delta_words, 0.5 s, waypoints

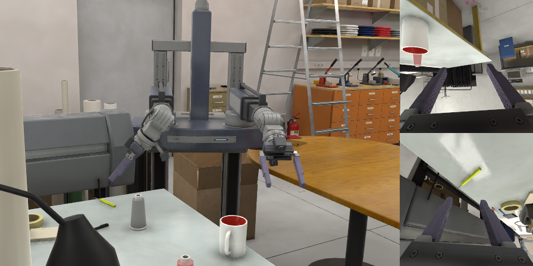R -257 432 1369, -61 78 8, -16 -2 -99, 55. L 237 368 1131, 6 51 -85, 100 0 7, 80. Camera 534, 1 21 98, 100 -2 0

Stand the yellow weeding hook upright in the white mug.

R left 6 up 4 near 16 tipaway 2 cw 20 tipleft 1 L right 0
